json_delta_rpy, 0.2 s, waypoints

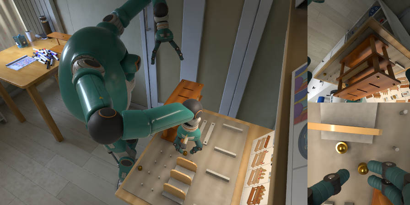R 407 -370 52, 0 1 -100, -95 30 1, 24, tips 0 -22 145, 12 20 146, -12 20 146. L 328 34 250, 12 -48 -87, 98 20 3, 126, tips 0 75 145, 12 -74 147, -12 -74 147. Base. Camera 323 -867 753, -6 75 -66, 100 4 -5

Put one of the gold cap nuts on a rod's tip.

{"right": {"position": {"x": -2.3, "y": 7.9, "z": -32.0}, "thumb": {"thumb_x": 0.0, "thumb_y": -0.5, "thumb_z": -0.2}, "index": {"index_x": 0.0, "index_y": 1.1, "index_z": -0.3}, "middle": {"middle_x": 0.0, "middle_y": 1.1, "middle_z": -0.1}}, "left": {"position": {"x": 0.9, "y": -0.4, "z": 0.8}, "rotation": {"roll": 0.1, "pitch": 0.1, "yaw": -0.4}}, "base": {"forward": -0.4, "left": 0.4, "turn_left": 0.0}}
